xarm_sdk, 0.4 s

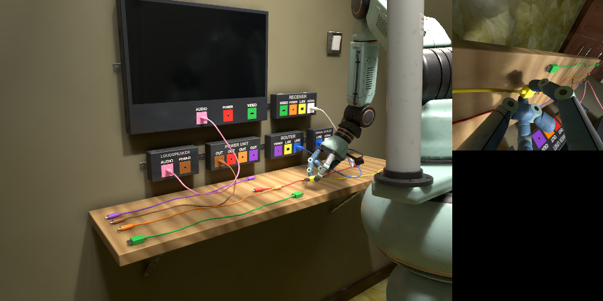R 355 -63 843, 16 62 -77, 20 74 64, 23, tips 0 28 102, 16 1 146, -14 -1 144. Base. Camera -368 763 1171, 81 -54 -22, -56 -83 -1
arm.set_servo_cartesian([354.5, -63.3, 842.6, 140.4, -0.2, 165.1])
arm.set_gripper_position(138)
arm.move_thumb(0.0, 28.2, 102.0)
arm.move_index(16.4, 1.3, 145.9)
arm.move_middle(-13.8, -0.8, 144.1)
base.move(0.0, 0.0, 0.0)

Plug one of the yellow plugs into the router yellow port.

arm.set_servo_cartesian([375.1, -68.1, 845.7, 139.7, -0.1, 148.2])
arm.set_gripper_position(49)
arm.move_thumb(0.0, 28.6, 102.0)
arm.move_index(-3.8, -2.2, 136.3)
arm.move_middle(6.0, -4.2, 133.5)
